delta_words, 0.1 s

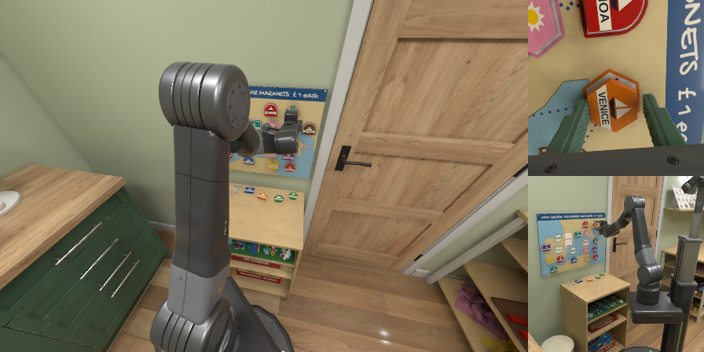R 120 283 746, 19 -5 98, -1 -100 -5, 53. Base. Head -40 40. Camera 742, 0 64 77, 100 0 0

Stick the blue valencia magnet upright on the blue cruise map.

R away 1 tipnear 1 B500500500
